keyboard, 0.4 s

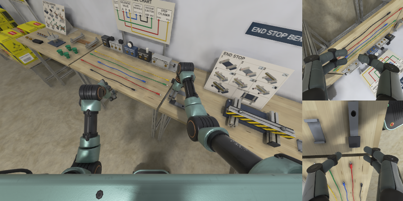R 164 628 495, -8 100 5, -50 0 -87, 54, tips 0 -36 145, 12 35 147, -12 35 147. L -245 539 461, -1 72 69, -50 -60 62, 23, tips 0 21 130, 12 -19 131, -12 -19 130. Base. Head 0 54. Camera 1571, 1 82 58, 100 -1 0

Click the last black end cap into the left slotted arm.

R> d4 s2 L> d4 r2 s2 B -2 -3 -0.1
